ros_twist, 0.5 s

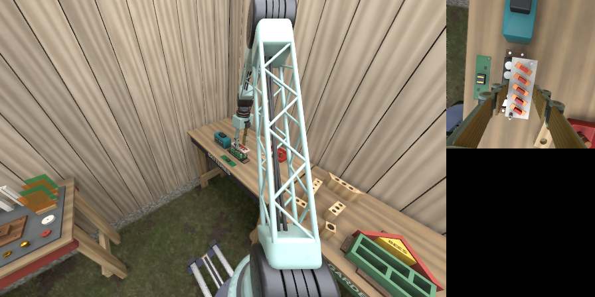R 683 -494 93, 1 -2 -100, 0 -100 2, 57. Base. Camera 49 157 740, 63 -49 -60, -61 -79 0

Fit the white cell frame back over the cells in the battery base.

twist: {linear: {x: -0.005, y: 0.040, z: -0.011}, angular: {x: 0.00, y: 0.00, z: 0.00}}
gripper: {position: 0.048}
cmd_vel: {linear: {x: 0.000, y: 0.000}, angular: {z: 0.000}}
